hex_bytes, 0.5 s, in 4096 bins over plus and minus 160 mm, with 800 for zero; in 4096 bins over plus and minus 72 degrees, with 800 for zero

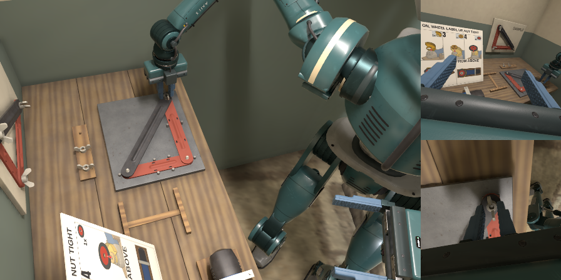R -57 809 764, 0 100 0, 91 0 42, 21. L 257 541 229, -98 9 20, 19 -4 98, 110. Base. Camera 1679, 7 80 59, 100 -9 0

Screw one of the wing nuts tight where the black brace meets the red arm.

7396237EA8027FC75DA3F800800800800800800000800800800
